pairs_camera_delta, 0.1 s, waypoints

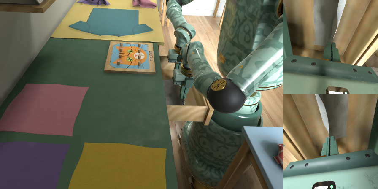R 174 -105 1052, -6 76 65, -100 -3 -5, 2. L 179 4 923, -5 77 64, 100 2 6, 2. Base. Camera 1307, 5 -76 -65

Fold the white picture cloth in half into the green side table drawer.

R: position x=+20 y=+14 z=+13 rotation rx=-0.4 ry=+0.6 rz=+0.0 grip=-1 | L: position x=+20 y=+15 z=+13 rotation rx=+0.1 ry=+0.2 rz=-0.4 grip=+1 | base forward=+0 left=+0 turn_left=+0.0
